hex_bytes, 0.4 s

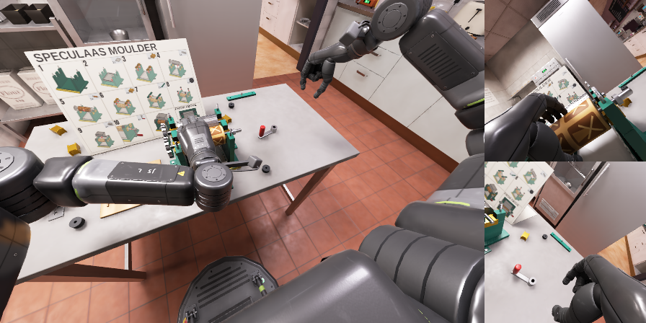R 225 253 475, 0 100 0, -54 0 84, 23, tips 15 20 125, 15 73 126, 6 44 74, -10 40 66, -21 40 59. L -102 351 339, -25 76 61, 28 66 -70, 69, tips 15 -4 124, 21 -88 126, 4 -88 126, -13 -88 122, -27 -89 109. Base. Camera 1265, 5 80 60, 100 -6 0

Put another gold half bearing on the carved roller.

800800800800800800C0A80080080080080080080080080080080080080080080080380E7678008008004C37FF7E3804800800800800800800800800800800800800800800800
